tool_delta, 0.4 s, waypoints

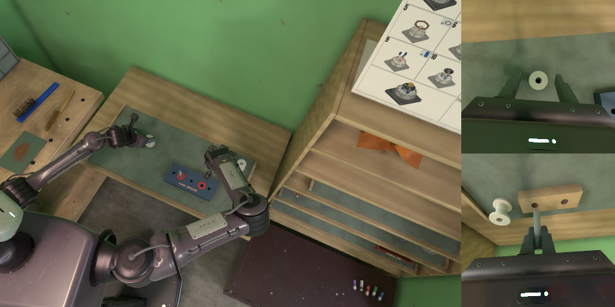R 73 1180 531, 23 84 49, -90 0 43, 11. L -272 1185 608, 32 81 49, 83 0 -56, 62. Base. Camera 1282, 7 91 41, 100 -8 0

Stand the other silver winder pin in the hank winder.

R589525433497500493489 L500500500 B500500500
